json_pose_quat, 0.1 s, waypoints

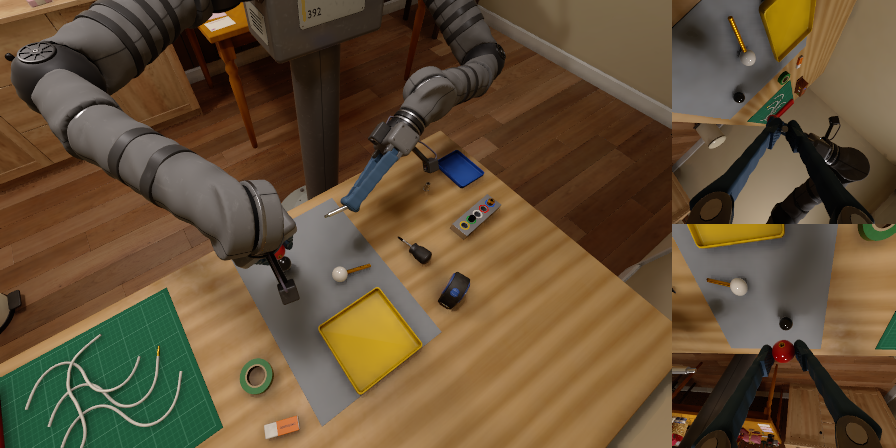R 500 -376 949, -30 13 -95, 9 -98 -16, 33. L 515 -214 999, 28 -87 -42, 60 -18 78, 7. Camera 783 -417 1475, -44 28 -86, 53 85 0
{"right": {"position": [0.500, -0.376, 0.949], "rotation": [0.073, -0.985, -0.059, 0.148], "gripper": 0.033}, "left": {"position": [0.515, -0.214, 0.999], "rotation": [0.537, 0.765, 0.351, -0.063], "gripper": 0.007}}

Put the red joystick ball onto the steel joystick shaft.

{"right": {"position": [0.444, -0.356, 1.004], "rotation": [0.097, -0.798, -0.542, 0.244], "gripper": 0.000}, "left": {"position": [0.465, -0.235, 1.040], "rotation": [0.574, 0.794, 0.189, 0.070], "gripper": 0.000}}
